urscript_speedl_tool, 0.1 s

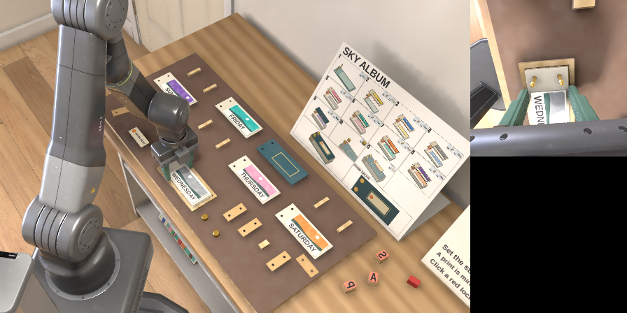R -149 1169 838, 0 100 0, 81 0 59, 57. Base. Camera 1208, 0 80 60, 100 0 0

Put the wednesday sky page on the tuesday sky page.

speedl(in_tool([0.000, 0.000, 0.000, 0.00, 0.00, 0.00]), a=5)
rq_move(88)
set_base([0.000, 0.000, 0.00])
